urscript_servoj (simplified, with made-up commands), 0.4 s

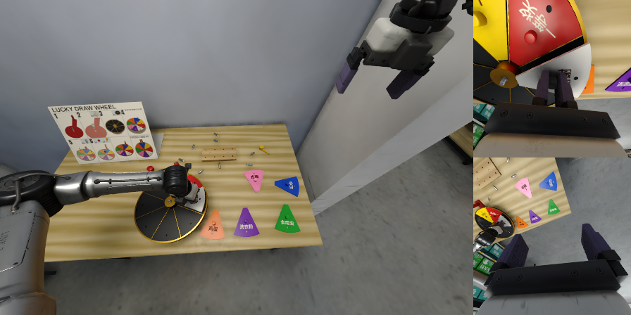R joints 127 29 -111 72 -59 98 -140, 582 -201 546, 0 0 -100, 0 -100 0, 94. L joints 71 54 -99 117 68 -73 66, 414 246 98, 0 -1 -100, -2 -100 1, 15. Torso joints 420. Base. Head 11 56. Camera 230 13 737, 55 10 -83, 18 -98 0
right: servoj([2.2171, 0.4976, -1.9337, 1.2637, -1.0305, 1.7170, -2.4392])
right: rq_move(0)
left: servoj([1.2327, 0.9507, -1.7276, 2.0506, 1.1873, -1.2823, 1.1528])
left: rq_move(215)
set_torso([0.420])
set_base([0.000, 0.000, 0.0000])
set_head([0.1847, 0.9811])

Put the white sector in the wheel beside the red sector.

left: servoj([1.1764, 0.9491, -1.7290, 2.0122, 1.1494, -1.1972, 1.1312])
left: rq_move(228)
set_base([0.000, 0.000, 0.0004])
